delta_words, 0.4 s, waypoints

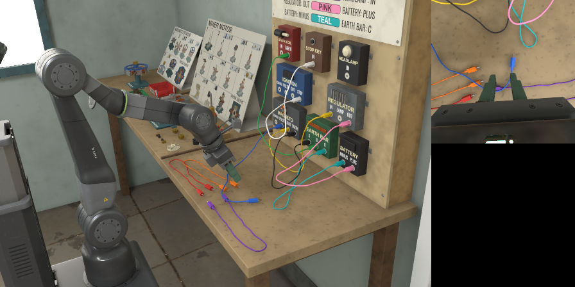R 17 646 1165, 42 89 16, 36 -1 -93, 26. Base. Camera 1541, -3 42 91, 100 6 0

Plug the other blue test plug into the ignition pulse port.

R right 25 down 41 near 11 tipaway 3 cw 22 tipright 18 B500500500
